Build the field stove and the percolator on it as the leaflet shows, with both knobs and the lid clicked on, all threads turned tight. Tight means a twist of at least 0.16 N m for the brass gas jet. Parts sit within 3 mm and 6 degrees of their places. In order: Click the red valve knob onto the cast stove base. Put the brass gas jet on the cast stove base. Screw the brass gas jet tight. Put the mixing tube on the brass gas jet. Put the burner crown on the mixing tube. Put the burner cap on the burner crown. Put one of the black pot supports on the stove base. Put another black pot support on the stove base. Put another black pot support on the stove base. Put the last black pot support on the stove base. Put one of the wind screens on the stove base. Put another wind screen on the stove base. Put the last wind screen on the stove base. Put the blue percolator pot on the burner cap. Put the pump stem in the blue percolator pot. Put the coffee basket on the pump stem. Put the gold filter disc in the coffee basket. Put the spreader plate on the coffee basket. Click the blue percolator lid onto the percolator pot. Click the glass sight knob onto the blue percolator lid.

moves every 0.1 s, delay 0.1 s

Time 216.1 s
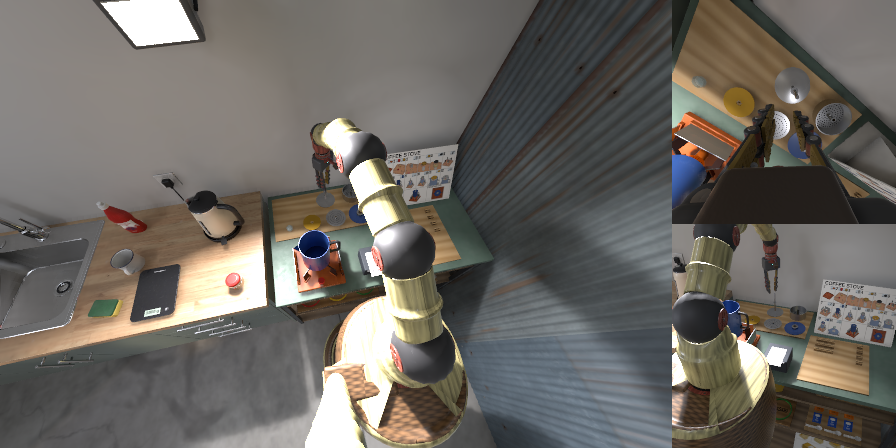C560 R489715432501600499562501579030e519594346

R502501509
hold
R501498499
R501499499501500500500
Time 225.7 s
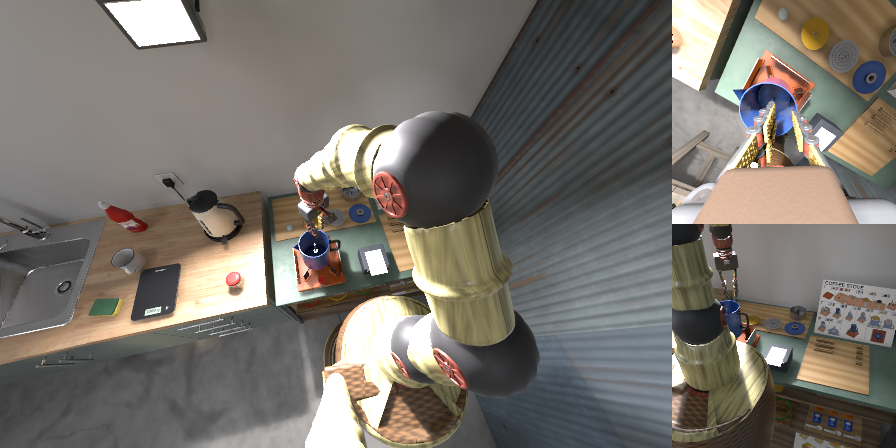C560 R487685353500600499567500574026e528543289

R519522543
R519523543
R520524542
R520524542
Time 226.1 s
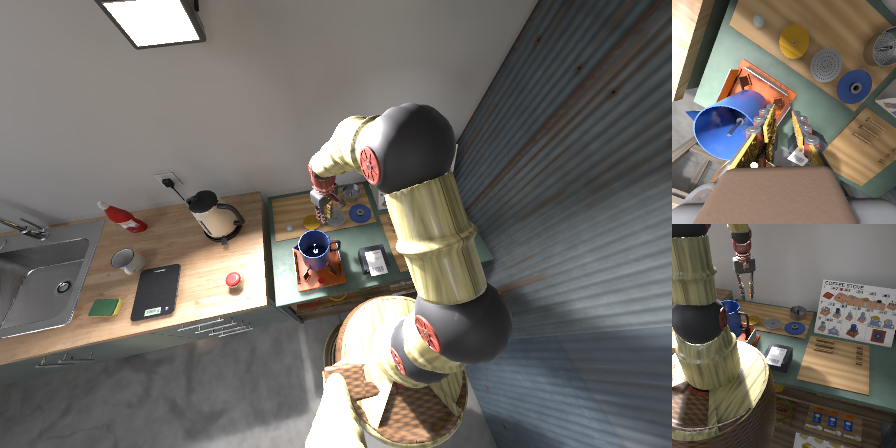C560 R494695371500600498567501574026e526550303

R519525542
R519525542502501500500
R519525542
R519524542
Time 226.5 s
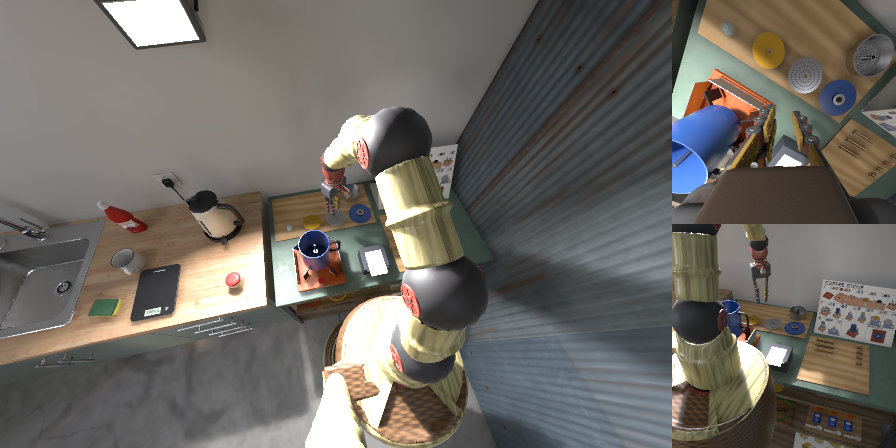C560 R502706390500600499567501574026e527561319

R519525542
R519525543
R519525543
R518524542
